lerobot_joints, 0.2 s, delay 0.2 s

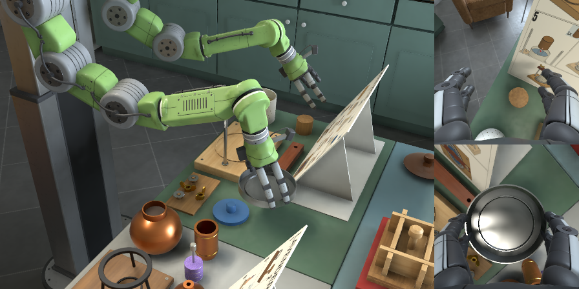R joints -10 14 38 56 48 -119 97, 615 -63 915, 17 18 -97, 71 -70 0, 126, tips 19 -75 145, 18 73 146, -18 73 146, -18 -75 145. L joints 25 -25 69 60 21 -76 111, 568 425 932, 58 27 -77, 43 -91 0, 122, tips 18 69 147, 18 -69 147, -18 -69 147, -18 69 147. Torso joints 749. Base. Camera 954 -958 1676, -39 73 -56, 88 48 1
{"right_j1.pos": -10.4, "right_j2.pos": 14.0, "right_j3.pos": 38.2, "right_j4.pos": 56.3, "right_j5.pos": 48.5, "right_j6.pos": -118.8, "right_j7.pos": 96.8, "right_grip.pos": 100, "right_thumb_x.pos": 19.3, "right_thumb_y.pos": -74.6, "right_thumb_z.pos": 145.3, "right_index_x.pos": 18.4, "right_index_y.pos": 72.5, "right_index_z.pos": 146.3, "right_middle_x.pos": -18.4, "right_middle_y.pos": 73.1, "right_middle_z.pos": 145.8, "right_ring_x.pos": -18.4, "right_ring_y.pos": -75.2, "right_ring_z.pos": 145.0, "left_j1.pos": 25.1, "left_j2.pos": -25.4, "left_j3.pos": 69.1, "left_j4.pos": 60.5, "left_j5.pos": 21.1, "left_j6.pos": -75.5, "left_j7.pos": 111.3, "left_grip.pos": 97, "left_thumb_x.pos": 18.4, "left_thumb_y.pos": 69.0, "left_thumb_z.pos": 146.6, "left_index_x.pos": 18.4, "left_index_y.pos": -69.2, "left_index_z.pos": 146.6, "left_middle_x.pos": -18.4, "left_middle_y.pos": -69.2, "left_middle_z.pos": 146.6, "left_ring_x.pos": -18.4, "left_ring_y.pos": 69.2, "left_ring_z.pos": 146.6, "t1.pos": 749.0, "forward.pos": 0.0, "left.pos": 0.0, "turn_left.pos": 0.0}

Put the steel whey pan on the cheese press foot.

{"right_j1.pos": -16.3, "right_j2.pos": 10.0, "right_j3.pos": 46.5, "right_j4.pos": 57.4, "right_j5.pos": 52.3, "right_j6.pos": -127.1, "right_j7.pos": 106.6, "right_grip.pos": 92, "right_thumb_x.pos": 18.5, "right_thumb_y.pos": -40.9, "right_thumb_z.pos": 150.4, "right_index_x.pos": 18.4, "right_index_y.pos": 14.3, "right_index_z.pos": 148.5, "right_middle_x.pos": -18.4, "right_middle_y.pos": 16.2, "right_middle_z.pos": 148.9, "right_ring_x.pos": -18.4, "right_ring_y.pos": -15.0, "right_ring_z.pos": 148.7, "left_j1.pos": 25.1, "left_j2.pos": -25.5, "left_j3.pos": 69.1, "left_j4.pos": 60.5, "left_j5.pos": 21.1, "left_j6.pos": -75.5, "left_j7.pos": 111.3, "left_grip.pos": 97, "left_thumb_x.pos": 18.4, "left_thumb_y.pos": 69.1, "left_thumb_z.pos": 147.1, "left_index_x.pos": 18.4, "left_index_y.pos": -69.1, "left_index_z.pos": 147.0, "left_middle_x.pos": -18.4, "left_middle_y.pos": -69.1, "left_middle_z.pos": 147.0, "left_ring_x.pos": -18.4, "left_ring_y.pos": 69.1, "left_ring_z.pos": 147.0, "t1.pos": 748.8, "forward.pos": 0.2, "left.pos": -0.1, "turn_left.pos": 0.0}
